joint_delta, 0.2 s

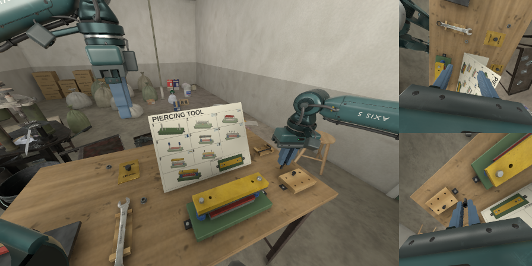R joints 107 36 -105 87 -76 86 -143, 515 -184 149, 0 0 -100, -21 98 0, 12. L joints 140 53 -103 102 -55 111 -3, 367 259 359, 0 0 -100, 82 57 0, 58. Torso joints 373. Base. Camera 117 21 473, 83 20 -53, 23 -97 0

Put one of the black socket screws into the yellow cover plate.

R514472530563518515481488 B500500500
